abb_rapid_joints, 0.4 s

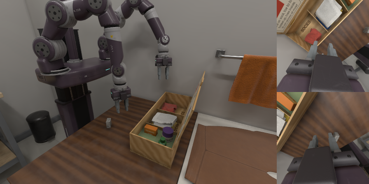R joints -28 33 31 110 0 5 62, 336 -42 153, 1 1 -100, -56 -83 -1, 38. L joints 13 29 12 107 24 29 -89, 460 239 274, 13 -17 -98, -82 -57 -1, 37. Torso joints 848. Base. Camera 723 -531 532, -46 79 -41, 87 50 -1
T_ROB_R: MoveAbsJ [-27.9,33.1,31.0,109.8,-0.4,5.2,62.4], vmax, fine, tool0;
T_ROB_R: g_MoveTo 37.8;
T_ROB_L: MoveAbsJ [13.2,29.3,12.1,107.0,23.8,28.7,-89.1], vmax, fine, tool0;
T_ROB_L: g_MoveTo 36.8;
Set_torso [848.0];
Set_base [0.0,0.0,0.0];

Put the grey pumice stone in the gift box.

T_ROB_R: MoveAbsJ [-32.8,33.1,35.4,116.2,-0.5,-5.2,79.8], vmax, fine, tool0;
T_ROB_R: g_MoveTo 40.8;
T_ROB_L: MoveAbsJ [13.2,29.4,12.2,106.9,23.9,28.6,-89.1], vmax, fine, tool0;
